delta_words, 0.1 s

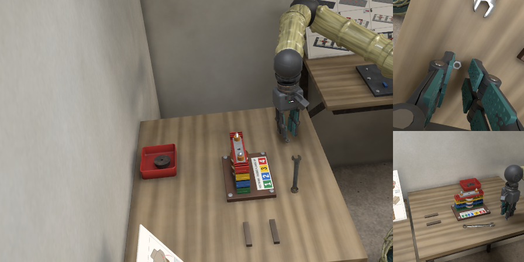R 194 899 1288, -1 100 -1, -97 -1 -25, 23. Camera 951, -6 56 83, 99 11 0

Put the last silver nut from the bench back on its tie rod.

R right 1 down 1 away 2 ccw 2
